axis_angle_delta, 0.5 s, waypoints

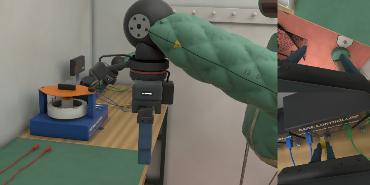R 861 -731 53, 52 -7 -85, -14 -99 0, 16. L 562 628 332, 0 0 -100, 0 -100 0, 110. Base. Camera 556 1166 572, 4 -96 -26, -100 -5 3

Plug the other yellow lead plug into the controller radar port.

right position: 1.3 -0.2 -0.1; gripper: 0.0
left position: 0.0 0.0 0.0; rotation: -0.51 -0.85 0.09 0.1
base: 0.0 0.0 0.0
